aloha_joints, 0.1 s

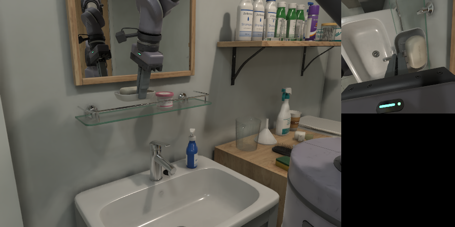R joints 71 34 81 -22 56 -82, 203 -579 358, 1 -31 -95, -1 -95 31, 3. Torso joints 279. Camera 584 116 500, -56 -79 -25, -81 58 -1
[1.239, 0.595, 1.405, -0.390, 0.985, -1.426, 0.03, 0.279]

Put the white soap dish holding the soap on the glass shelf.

[1.265, 0.662, 1.289, -0.394, 1.019, -1.469, 0.00, 0.279]
